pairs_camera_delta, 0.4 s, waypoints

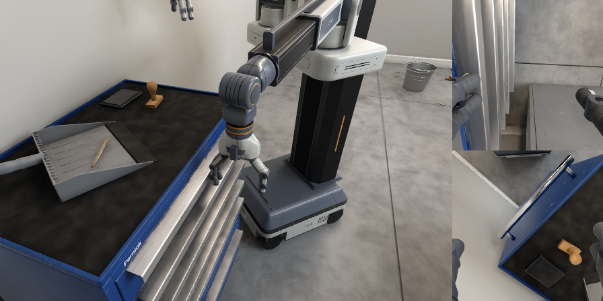R -148 -450 924, 2 80 59, 41 53 -74, 126, tips 0 -75 146, 12 74 147, -12 74 147. L 31 79 704, 2 80 60, 93 20 -29, 97, tips 0 59 146, 12 -55 147, -12 -55 147. Camera 534, -2 -80 -59

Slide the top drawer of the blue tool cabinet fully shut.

R: position x=-1 y=+0 z=+0 | L: position x=+54 y=-11 z=-34 rotation rx=-0.1 ry=+0.3 rz=-0.1 grip=+3 index index_x=+0 index_y=-3 index_z=-1 middle middle_x=+0 middle_y=-3 middle_z=-1
